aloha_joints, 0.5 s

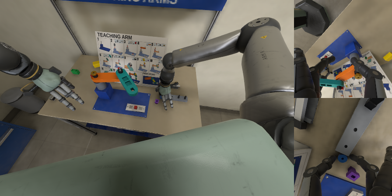R joints 96 37 -124 107 -59 -5 -32, 475 -207 840, 0 0 -100, -99 -17 0, 36, tips 0 -28 145, 23 103 129, 0 25 146, -23 103 129. L joints 130 64 -123 121 -68 19 -10, 473 271 1072, 10 -26 -96, 93 38 0, 40, tips 0 30 145, 23 -100 131, 0 -28 147, -23 -100 131. Torso joints 772. Base. Camera 121 -14 1482, 49 -11 -86, -22 -98 0
[2.260, 1.117, -2.144, 2.113, -1.186, 0.334, -0.173, 0.32, 0.000, 0.030, 0.145, 0.023, -0.100, 0.131, 0.000, -0.028, 0.147, -0.023, -0.100, 0.131, 1.667, 0.642, -2.164, 1.861, -1.035, -0.081, -0.566, 0.28, 0.000, -0.028, 0.145, 0.023, 0.103, 0.129, 0.000, 0.025, 0.146, -0.023, 0.103, 0.129, 0.772, 0.000, 0.000, 0.000]

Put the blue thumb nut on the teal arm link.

[2.260, 1.117, -2.143, 2.113, -1.186, 0.334, -0.173, 0.32, 0.000, 0.030, 0.145, 0.023, -0.103, 0.128, 0.000, -0.028, 0.147, -0.023, -0.103, 0.128, 1.667, 0.642, -2.164, 1.862, -1.035, -0.081, -0.566, 0.07, 0.000, -0.020, 0.145, 0.023, 0.103, 0.129, 0.000, 0.015, 0.146, -0.023, 0.103, 0.129, 0.772, 0.000, 0.000, 0.000]
